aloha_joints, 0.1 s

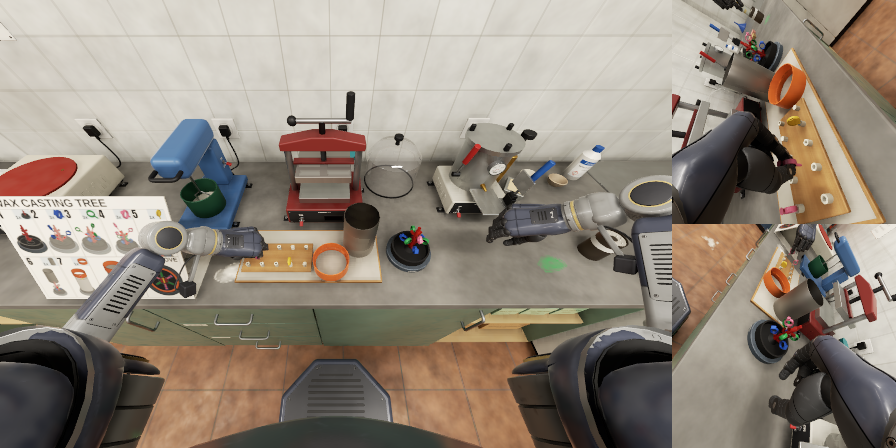R joints 87 63 -65 87 97 -95 -86, 411 -408 172, 23 -4 -97, 20 98 0, 13, tips 15 27 125, 15 67 125, 6 43 74, -10 40 66, -22 39 59. L joints 86 52 -93 107 82 -65 -74, 422 221 84, 34 0 -94, -13 99 -5, 0, tips 15 -39 124, 17 -50 125, 6 -44 71, -10 -40 63, -21 -40 57. Torso joints 667. Base. Head 0 53. Camera 107 -1 641, 61 0 -80, 0 -100 0
[1.509, 0.910, -1.628, 1.872, 1.439, -1.131, -1.296, 0.00, 0.015, -0.039, 0.124, 0.017, -0.050, 0.125, 0.006, -0.044, 0.071, -0.010, -0.040, 0.063, -0.021, -0.040, 0.057, 1.514, 1.094, -1.136, 1.517, 1.689, -1.662, -1.499, 0.13, 0.015, 0.027, 0.125, 0.015, 0.067, 0.125, 0.006, 0.043, 0.074, -0.010, 0.040, 0.066, -0.022, 0.039, 0.059, 0.667, 0.000, 0.000, 0.000, 0.000, 0.918]

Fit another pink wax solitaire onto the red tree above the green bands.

[1.434, 0.962, -1.569, 1.928, 1.434, -1.143, -1.141, 0.01, 0.016, -0.045, 0.123, 0.018, -0.045, 0.123, 0.006, -0.044, 0.069, -0.010, -0.040, 0.061, -0.021, -0.040, 0.056, 1.514, 1.094, -1.136, 1.516, 1.688, -1.661, -1.500, 0.13, 0.015, 0.026, 0.124, 0.015, 0.066, 0.126, 0.006, 0.043, 0.074, -0.010, 0.040, 0.066, -0.021, 0.039, 0.059, 0.668, 0.000, 0.000, 0.000, -0.001, 0.917]
